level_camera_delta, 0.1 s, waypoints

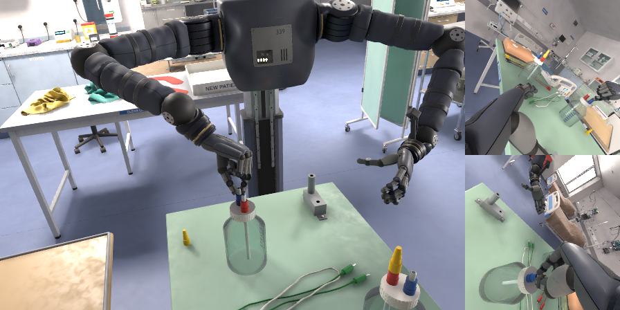R -21 443 643, 7 94 -33, 100 -8 -4, 0, tips 14 36 124, 17 53 126, 7 45 63, -10 43 56, -22 42 51. L 314 511 755, -96 26 -5, -5 0 100, 96, tips 15 30 112, 21 -124 112, 4 -124 114, -13 -125 110, -29 -120 89. Base. Camera 652, -4 48 87, 100 8 0

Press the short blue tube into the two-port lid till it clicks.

R498504498501500500500t501504499i501496499m500500501r500500500l500500500 L500500499500500500500t500501499i500500500m500500500r500500500l500500500 B501500500
